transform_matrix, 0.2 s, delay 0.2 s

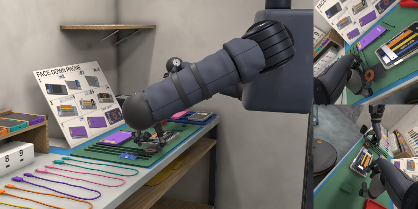R 437 -297 915, 0 0 -100, 14 99 0, 19, tips 16 23 107, 17 71 108, 6 43 74, -10 40 66, -22 39 60. L 437 -37 874, -1 0 -100, -99 14 1, 35, tips 15 -13 110, 16 -81 111, 7 -44 74, -10 -40 66, -22 -39 59. Base. Camera 54 1215 1291, 27 -94 -20, -96 -27 0
right matrix: -0.991 0.137 0.000 0.437 0.137 0.991 0.004 -0.297 0.001 0.003 -1.000 0.915; gripper: 0.019; thumb: 0.016 0.023 0.107; index: 0.017 0.071 0.108; middle: 0.006 0.043 0.074; ring: -0.010 0.040 0.066; little: -0.022 0.039 0.060
left matrix: -0.143 -0.990 -0.008 0.437 -0.990 0.143 0.004 -0.037 -0.003 0.008 -1.000 0.874; gripper: 0.035; thumb: 0.015 -0.013 0.110; index: 0.016 -0.081 0.111; middle: 0.007 -0.044 0.074; ring: -0.010 -0.040 0.066; little: -0.022 -0.039 0.059
base: 0.000 0.000 0.000

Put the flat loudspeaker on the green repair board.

right matrix: -0.991 0.137 0.001 0.439 0.137 0.991 0.003 -0.245 -0.001 0.003 -1.000 0.893; thumb: 0.016 0.022 0.107; middle: 0.007 0.043 0.074; ring: -0.010 0.040 0.067; little: -0.021 0.039 0.060
left matrix: -0.143 -0.990 -0.008 0.437 -0.990 0.143 0.003 -0.036 -0.002 0.009 -1.000 0.874; thumb: 0.015 -0.012 0.111; index: 0.016 -0.080 0.111
